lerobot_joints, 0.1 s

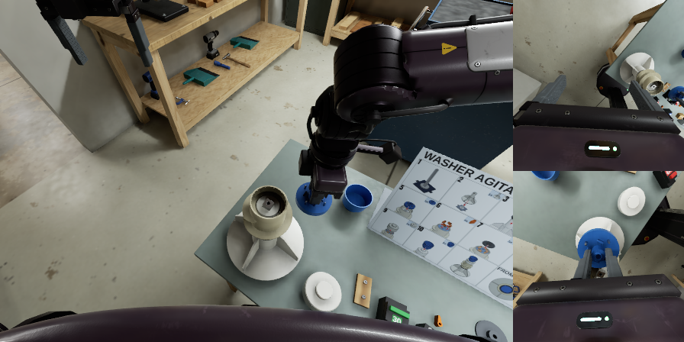R joints 124 33 -113 124 -71 21 -89, 382 -104 1044, 0 -1 -100, -100 4 0, 23. L joints 150 24 -145 79 -84 54 121, 522 278 1243, 0 0 -100, 0 -100 0, 110. Torso joints 764. Base. Camera 129 5 1465, 58 3 -81, 5 -100 0
{"right_j1.pos": 123.5, "right_j2.pos": 32.6, "right_j3.pos": -113.2, "right_j4.pos": 123.7, "right_j5.pos": -71.3, "right_j6.pos": 20.8, "right_j7.pos": -89.3, "right_grip.pos": 21, "left_j1.pos": 150.0, "left_j2.pos": 24.3, "left_j3.pos": -145.2, "left_j4.pos": 79.4, "left_j5.pos": -84.1, "left_j6.pos": 54.4, "left_j7.pos": 120.6, "left_grip.pos": 100, "t1.pos": 764.4, "forward.pos": 0.0, "left.pos": 0.0, "turn_left.pos": 0.0}

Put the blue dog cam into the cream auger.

{"right_j1.pos": 124.1, "right_j2.pos": 26.8, "right_j3.pos": -111.6, "right_j4.pos": 120.2, "right_j5.pos": -70.6, "right_j6.pos": 23.4, "right_j7.pos": -87.7, "right_grip.pos": 0, "left_j1.pos": 150.0, "left_j2.pos": 24.3, "left_j3.pos": -145.3, "left_j4.pos": 79.3, "left_j5.pos": -84.1, "left_j6.pos": 54.5, "left_j7.pos": 120.5, "left_grip.pos": 100, "t1.pos": 764.0, "forward.pos": 0.0, "left.pos": 0.0, "turn_left.pos": 0.0}
